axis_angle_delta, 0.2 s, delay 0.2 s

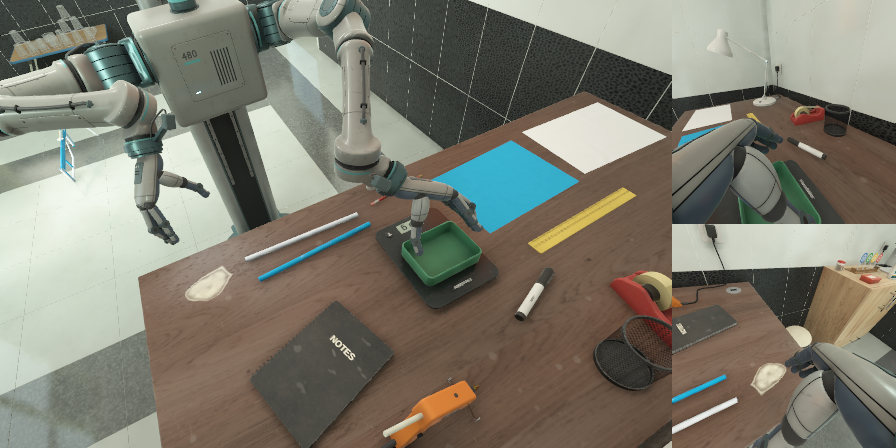R 462 -192 133, 23 41 -88, 58 -79 -21, 93, tips 15 -10 122, 21 103 119, 4 105 123, -13 105 119, -28 101 98. L 782 203 119, 61 -2 -79, -23 -96 -15, 93, tips 15 10 122, 21 -103 119, 4 -105 123, -13 -106 119, -28 -102 98. Camera 1042 -136 624, -60 28 -75, 50 86 -8

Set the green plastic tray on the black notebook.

right position: 0.0 0.0 0.0; rotation: -0.11 -0.86 0.50 0.1
left position: -0.4 -0.9 -0.3; gripper: 9.1; thumb: 0.0 -0.7 0.0; index: 0.0 0.6 0.2; middle: 0.0 0.7 0.0; ring: 0.0 0.7 0.0; little: 0.0 0.5 0.3
